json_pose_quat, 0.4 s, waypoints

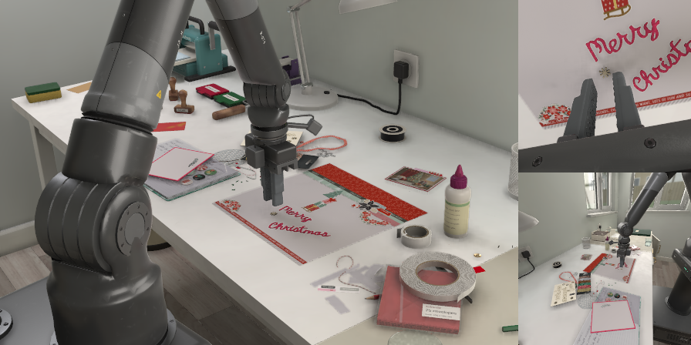R 529 181 39, 0 0 -100, -17 -99 0, 20. Camera -360 -784 702, 60 68 -42, 73 -68 -5
{"arm": {"position": [0.529, 0.181, 0.039], "rotation": [0.000, 0.996, -0.084, 0.002], "gripper": 0.020}}

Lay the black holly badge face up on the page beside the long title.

{"arm": {"position": [0.529, 0.198, 0.051], "rotation": [0.000, 0.994, -0.106, 0.001], "gripper": 0.024}}
